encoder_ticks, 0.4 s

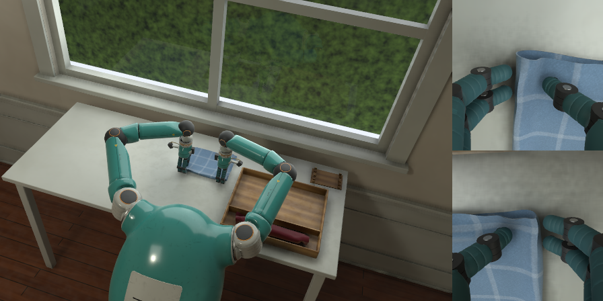R joints 134 47 -82 91 103 -89 -108, 539 -24 19, 0 0 -100, -100 -1 0, 30, tips 0 -24 146, 12 23 147, -12 23 147. L joints 127 68 -77 103 -79 92 64, 537 162 20, 0 1 -100, 100 1 0, 29, tips 0 23 146, 12 -23 146, -12 -23 146. Torso joints 235. Base. Camera -782 -331 1403, 73 17 -67, 29 -95 8
3577,2586,1113,3084,3215,1040,821,30,0,-24,146,12,23,147,-12,23,147,3493,2822,1174,3214,1147,3095,2777,29,0,23,146,12,-23,146,-12,-23,146,235,0,0,2048

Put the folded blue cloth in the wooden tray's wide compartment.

3575,2585,1113,3082,3215,1040,819,18,0,-18,146,12,17,147,-12,18,147,3491,2820,1173,3212,1148,3095,2775,19,0,18,146,12,-19,146,-12,-19,146,235,0,0,2048
